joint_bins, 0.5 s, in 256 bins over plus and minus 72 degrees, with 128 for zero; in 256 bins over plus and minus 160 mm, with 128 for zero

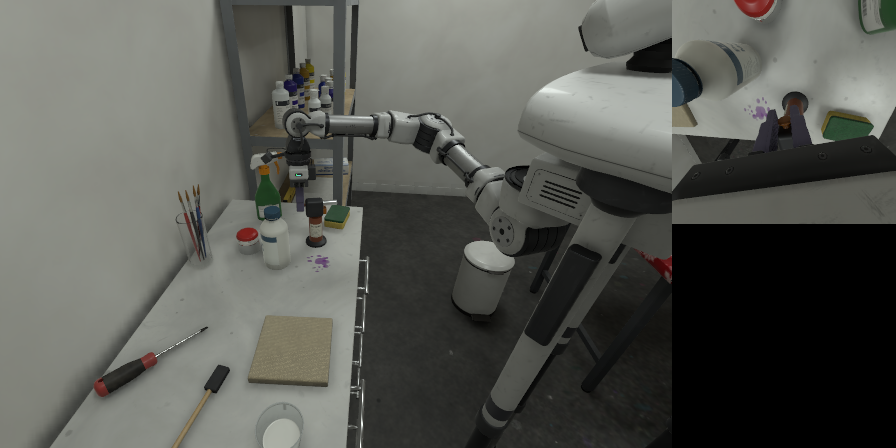R joints 24 103 -85 88 -70 94 8, 736 215 991, -10 8 -99, 83 -54 -13, 18. Torso joints 610. Camera 55 643 1463, 64 -53 -56, -63 -78 1

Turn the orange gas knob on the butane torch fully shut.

125 141 119 146 106 123 147 33 128
